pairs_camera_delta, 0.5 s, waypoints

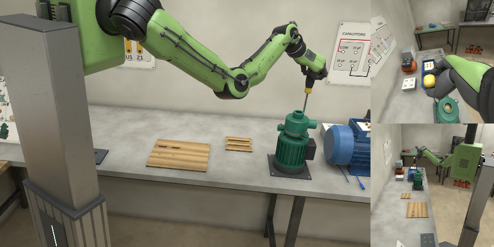R 471 -186 1214, 22 44 87, 87 32 -38, 26, tips 14 27 124, 25 67 125, 6 68 124, -10 43 56. Base. Camera 767, 2 -89 -46

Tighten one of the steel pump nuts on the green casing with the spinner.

position x=+1 y=-1 z=+3 rotation rx=-10.2 ry=-9.0 rz=+1.7 grip=+5 thumb thumb_x=+0 thumb_y=-4 thumb_z=+0 index index_x=+0 index_y=+3 index_z=+0 middle middle_x=+0 middle_y=+3 middle_z=+0 ring ring_x=+0 ring_y=+0 ring_z=+0 | base forward=+0 left=+0 turn_left=+0.0
